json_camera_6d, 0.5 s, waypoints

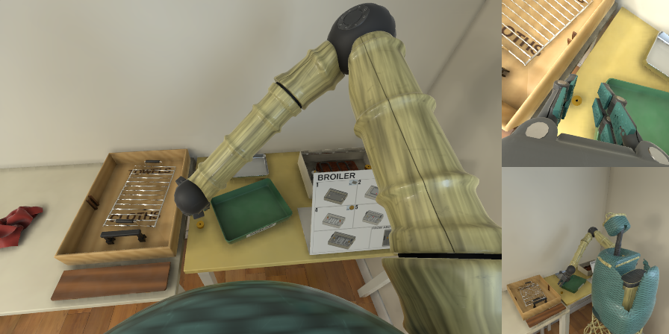R -189 135 754, -20 27 94, 92 -27 27, 39. Base. Head -4 47. Camera 764, 0 -68 -73
{"arm": {"position": [-0.189, 0.135, 0.754], "rotation": [-0.325, -0.925, 0.196, 0.925, -0.267, 0.271], "gripper": 0.039}, "base": [0.000, 0.000, 0.000], "head": [-0.068, 0.821]}

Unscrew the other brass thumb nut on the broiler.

{"arm": {"position": [-0.038, 0.081, 0.771], "rotation": [0.240, -0.885, 0.400, 0.958, 0.283, 0.051], "gripper": 0.042}, "base": [0.000, 0.000, 0.000], "head": [-0.068, 0.823]}
